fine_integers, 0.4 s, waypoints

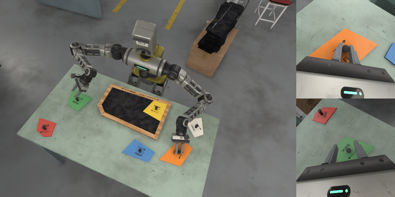R 433 -366 107, 54 -45 -72, -64 -77 0, 50. L 507 446 28, 70 25 -67, 34 -94 0, 21. Base. Camera 966 324 1293, -51 -15 -85, -38 92 7
43274,-36551,10669,25336,-9235,10309,4974,50711,44563,2831,-27057,-4748,-12048,2082,0,0,0

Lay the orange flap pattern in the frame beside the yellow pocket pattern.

43276,-36545,10670,25337,-9234,10309,4974,50551,44159,5229,-27200,-4405,-12112,47,-16,1,-1
